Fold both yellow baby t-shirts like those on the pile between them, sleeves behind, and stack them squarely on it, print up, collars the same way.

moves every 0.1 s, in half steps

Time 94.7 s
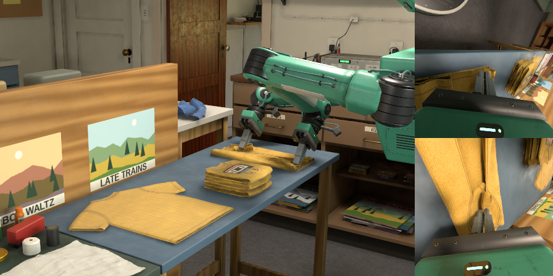C515 R532645744464577447457436436004e642602792 L573646698464576447458435437003e541560666

hold
R499498496 L499498496
R499498494
L499498496
hold
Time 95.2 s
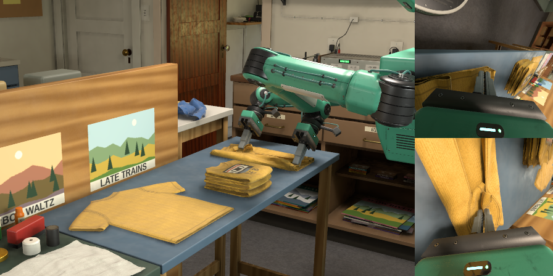C515 R532645743464577447457436436004e642602791 L572646698464576447458435437003e541560666

hold
hold
R501496498503500497504 L502496500505500497505
R501494498509500494508 L504494501509500494507
R501492498512500491500 L505492503512500491500
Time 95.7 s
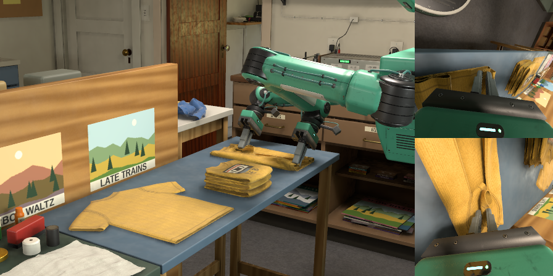C515 R532645743465578448456438435012e641601791 L572646698465578448457437435009e540559664

R502492500514500491506 L505492505514500489505
R502496501516500490500 L503494503516500488500
R502496501516500490507 L505496503518500488505
R504498501520500487500 L505498503519500485500
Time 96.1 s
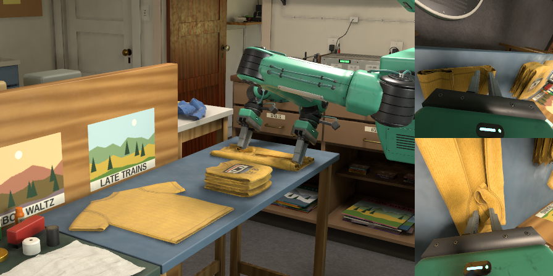C515 R532644744472587458451450428025e637595790 L573645700472587459451450428019e535559658

R505498503523500484507 L505498505523500484504
R505502505525500482500 L507500504525500484500
R505502505527500482508 L508500506525500482504e475506452
R506500507527500483500 L506500507527500482500
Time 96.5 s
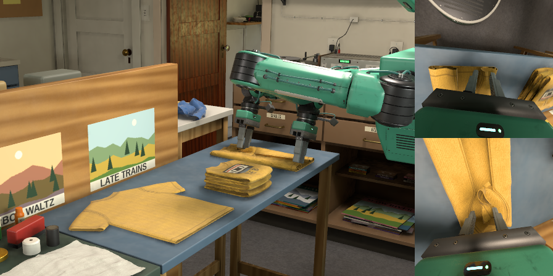C515 R533644745482594473447467422040e630588787 L575645701482595473447468422027e530560648

R508500506527500483504 L506498507527500482500
R508500508523500484500 L507500504523500484500
R506498509520500487500 L505500505518500488500
R510500510512500491500 L506500507512500491500
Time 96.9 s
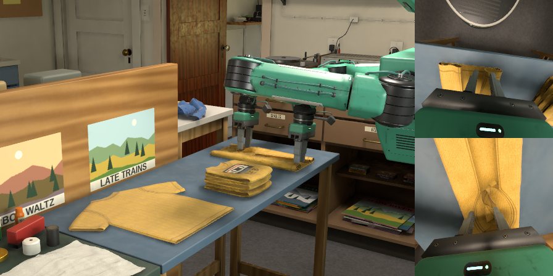C515 R534645747494599490444489418044e624583783 L576645703494599491445489418027e525563638

R513498513507500496500 L506498507507500494503
R518500516503500497500 L508498506503500497500
R521500518503500497500 L508498506503500497500
R521500520503500497500 L508498506503500497500
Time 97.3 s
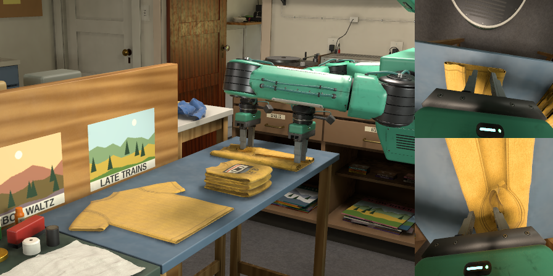C515 R538645750498600496444496417044e625582784 L577645705498600496444496417030e525564636

R521498522504500499500 L505498505504500499500
R523500521504500499500 L505500505504500499500
R523500519503500497500 L508500506503500497500
R521500518 L506498507
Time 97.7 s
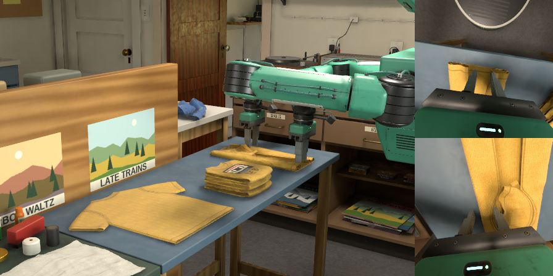C515 R542645755499600499444499417044e629581787 L578645706500600499444499417030e524565636

R516500517501500498500 L505498505502500500500
R510498508 L505498503502500500500
R504498501 L502498500
hold
